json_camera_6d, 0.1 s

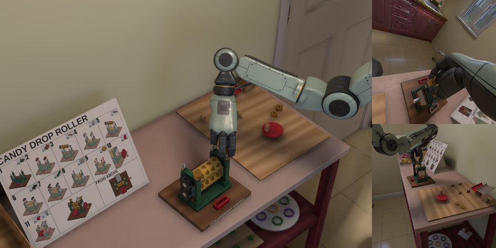R 122 71 1702, 0 75 66, -11 65 -75, 15, tips 17 40 148, 32 75 150, 7 72 149, -14 52 67. Base. Camera 1358, 0 -75 -66
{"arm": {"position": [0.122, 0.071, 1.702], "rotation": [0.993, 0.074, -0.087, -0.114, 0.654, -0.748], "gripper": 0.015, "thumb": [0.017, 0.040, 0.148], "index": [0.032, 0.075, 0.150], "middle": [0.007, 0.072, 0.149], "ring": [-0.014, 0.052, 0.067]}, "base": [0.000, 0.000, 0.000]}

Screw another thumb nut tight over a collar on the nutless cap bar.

{"arm": {"position": [0.122, 0.071, 1.702], "rotation": [0.993, 0.073, -0.088, -0.114, 0.654, -0.748], "gripper": 0.000, "thumb": [0.020, 0.066, 0.139], "index": [0.028, 0.058, 0.143], "middle": [0.007, 0.061, 0.145], "ring": [-0.014, 0.052, 0.067]}, "base": [0.000, 0.000, 0.000]}
